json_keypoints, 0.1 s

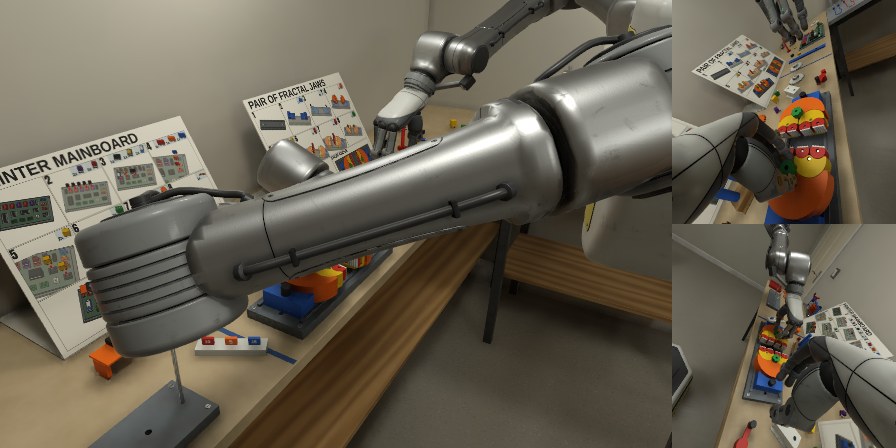R 499 -199 182, 0 0 -100, 34 94 0, 34, tips 14 25 134, 25 76 135, 7 76 135, -11 44 71. L 541 61 79, 0 0 -100, -55 83 0, 16, tips 16 -34 134, 26 -66 136, 6 -65 134, -11 -44 63. Base. Camera 98 682 533, 47 -76 -45, -85 -53 0
{"right": {"points": [499.2, -199.1, 302.3, 490.2, -224.7, 182.3, 508.6, -173.7, 182.3], "thumb": [14.4, 25.3, 133.9], "index": [25.5, 75.6, 135.5], "middle": [7.1, 75.7, 135.3], "ring": [-10.7, 43.8, 71.4]}, "left": {"points": [540.5, 61.8, 199.4, 530.9, 76.1, 79.3, 550.5, 46.4, 79.5], "thumb": [15.8, -33.9, 133.8], "index": [26.1, -66.5, 136.0], "middle": [6.3, -64.9, 134.5], "ring": [-10.6, -44.0, 63.5]}, "base": [0.0, 0.0, 0.000]}

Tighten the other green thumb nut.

{"right": {"points": [499.3, -198.9, 302.4, 490.3, -224.6, 182.4, 508.8, -173.5, 182.4], "thumb": [14.8, 25.3, 133.5], "index": [25.5, 76.4, 135.6], "middle": [6.3, 75.9, 135.2], "ring": [-10.7, 43.8, 70.9]}, "left": {"points": [540.4, 61.3, 199.5, 534.7, 69.6, 79.4, 546.1, 52.5, 79.5], "thumb": [16.9, -49.3, 128.8], "index": [23.8, -54.5, 132.1], "middle": [6.3, -58.6, 132.6], "ring": [-10.5, -44.7, 61.5]}}
